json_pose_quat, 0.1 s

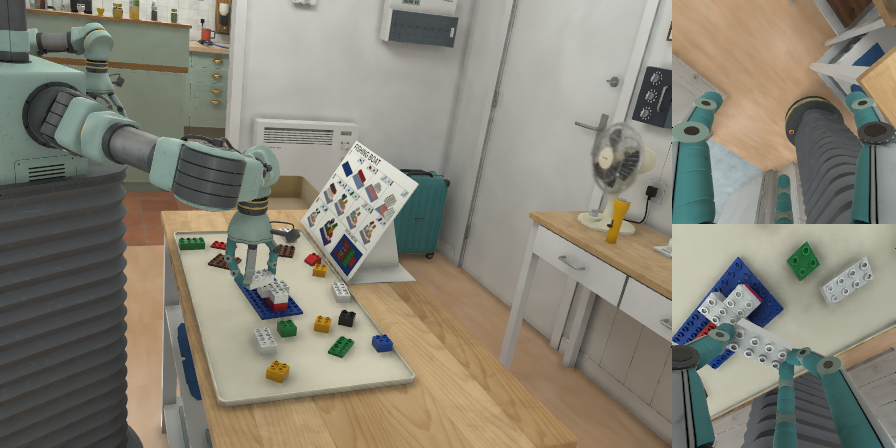R 282 -432 94, -1 0 -100, -100 6 1, 40, tips 0 -67 146, 6 7 146, -5 6 146. L 416 407 230, 0 0 -100, 70 -71 0, 142, tips 0 82 147, 71 -41 147, -71 -41 147. Base. Camera -472 -1247 648, 73 58 -35, 65 -75 12
{"right": {"position": [0.282, -0.432, 0.094], "rotation": [0.003, 0.687, -0.727, -0.005], "gripper": 0.040, "thumb": [0.000, -0.067, 0.146], "index": [0.006, 0.007, 0.146], "middle": [-0.005, 0.006, 0.146]}, "left": {"position": [0.416, 0.407, 0.230], "rotation": [0.001, 0.924, 0.381, -0.001], "gripper": 0.142, "thumb": [0.000, 0.082, 0.147], "index": [0.071, -0.041, 0.147], "middle": [-0.071, -0.041, 0.147]}, "base": [0.000, 0.000, 0.000]}

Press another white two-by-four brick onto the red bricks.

{"right": {"position": [0.321, -0.406, 0.095], "rotation": [0.003, 0.619, -0.785, -0.006], "gripper": 0.039, "thumb": [0.000, -0.032, 0.144], "index": [-0.020, -0.014, 0.122], "middle": [0.021, -0.014, 0.122]}, "left": {"position": [0.417, 0.407, 0.230], "rotation": [0.001, 0.924, 0.381, -0.002]}}
